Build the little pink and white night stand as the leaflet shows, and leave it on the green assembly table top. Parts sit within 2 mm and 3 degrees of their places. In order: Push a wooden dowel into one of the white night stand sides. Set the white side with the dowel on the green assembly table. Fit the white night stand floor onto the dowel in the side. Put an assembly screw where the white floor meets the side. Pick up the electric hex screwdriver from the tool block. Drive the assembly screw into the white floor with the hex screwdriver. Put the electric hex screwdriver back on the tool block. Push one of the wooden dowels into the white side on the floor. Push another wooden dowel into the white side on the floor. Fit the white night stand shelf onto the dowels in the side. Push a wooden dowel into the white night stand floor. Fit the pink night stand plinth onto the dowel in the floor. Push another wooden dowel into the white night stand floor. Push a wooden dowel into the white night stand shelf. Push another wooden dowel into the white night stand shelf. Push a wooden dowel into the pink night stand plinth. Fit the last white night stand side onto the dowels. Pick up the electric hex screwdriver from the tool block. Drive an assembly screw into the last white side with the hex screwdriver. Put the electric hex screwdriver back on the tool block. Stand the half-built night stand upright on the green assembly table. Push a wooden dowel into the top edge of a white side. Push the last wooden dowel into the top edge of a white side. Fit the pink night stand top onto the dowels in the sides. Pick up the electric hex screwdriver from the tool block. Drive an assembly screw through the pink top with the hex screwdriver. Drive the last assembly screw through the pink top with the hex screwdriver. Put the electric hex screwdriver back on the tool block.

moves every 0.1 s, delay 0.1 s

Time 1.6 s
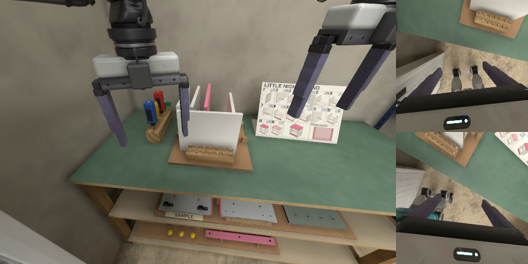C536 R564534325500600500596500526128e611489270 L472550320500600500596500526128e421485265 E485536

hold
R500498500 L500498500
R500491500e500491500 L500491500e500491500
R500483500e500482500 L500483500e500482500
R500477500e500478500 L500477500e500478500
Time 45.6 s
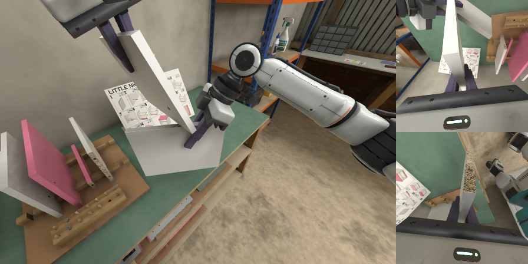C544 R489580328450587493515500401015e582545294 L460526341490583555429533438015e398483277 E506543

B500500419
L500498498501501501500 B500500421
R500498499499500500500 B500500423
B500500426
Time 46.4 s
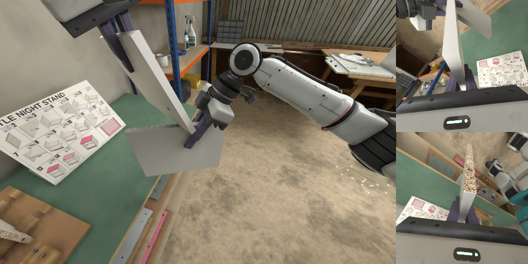C544 R488580328451587492515499401015e580545296 L460526341489583555429532438015e397483275 E506543

B500500451
B500500458
L499498498 B500500466
B500500473
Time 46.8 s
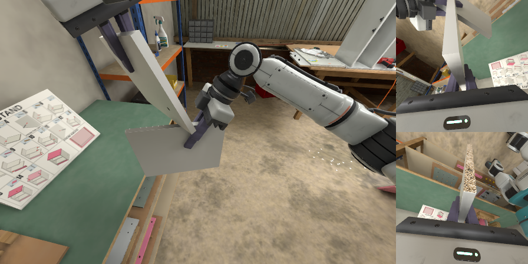C544 R488580328451587492515499401015e581545294 L460526340489583555429532438015e398483277 E506543

B500500481
R499497500 B500500488
L499498499 B501500495
B508500500
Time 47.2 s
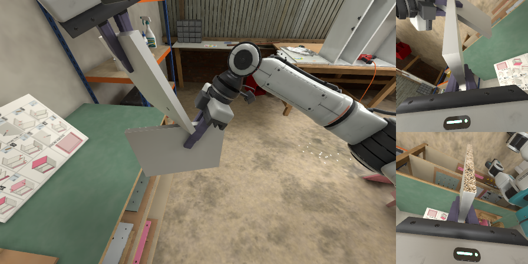C544 R488580328451587492515499401015e581545295 L460526340489583555429533438015e397483277 E506543

L499499499 B520500501
R500499501 B533500500
B545500500
B554500500
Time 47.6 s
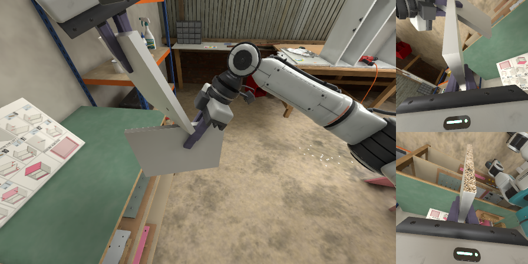C544 R488580328451587492515500401015e581545295 L460526340490583555429533438015e397483278 E506543

B559500500
B561500500
B560500500
B556500500
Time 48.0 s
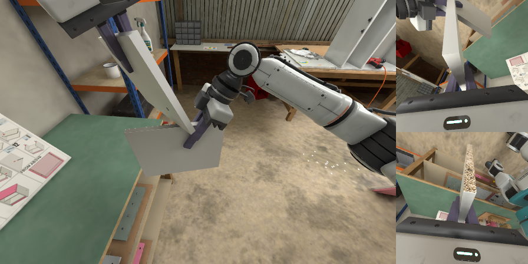C544 R488580328451587492515499401015e581545294 L460526340490583555429533438015e397483277 E506543

B550500501
R500497498501500502500 B540500501
B529500500
B516500500
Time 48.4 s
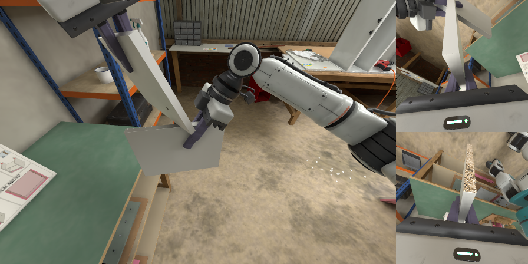C544 R488580328450586492515500401015e582545294 L460527340490583555429532438015e397483277 E506543

B504500501
R500496498 B499500506
B499500514
B500500523
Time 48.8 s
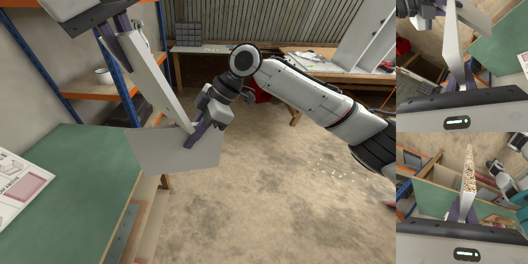C544 R488580328450587493515500401015e582545295 L460526340490583555429533438015e397483278 E506543

B500500530
R499497499 B500500537
L499498498 B501500545
B501500551
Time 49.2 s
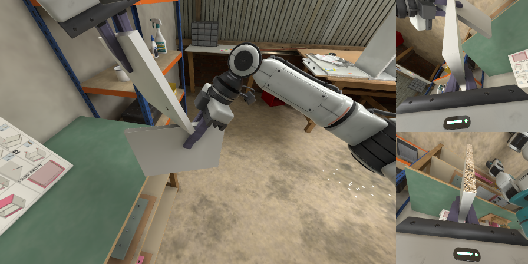C544 R488580328450587492515500401015e581545295 L460526340490583555429532438015e397483277 E506543

B500500557
L500498499501499501500 B500500563
B500500568
B500500571
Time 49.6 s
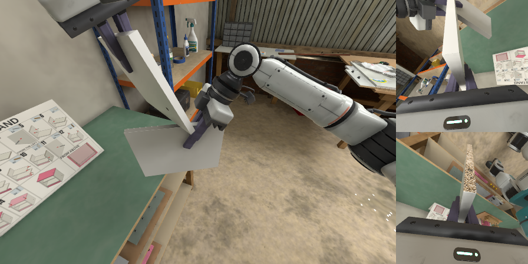C544 R488580328451587492515500401015e581545294 L460526340489583555429532437015e398483277 E506543

L499499499501500500500 B500500575
R499497499 B500500578
B500500580
B500500581
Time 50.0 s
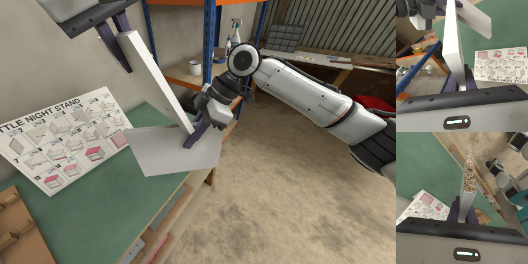C544 R488580328451587492515500401015e581545294 L459526340489583555429532437015e397483277 E506543

B500500582
B500500582
B500500581
B500500579
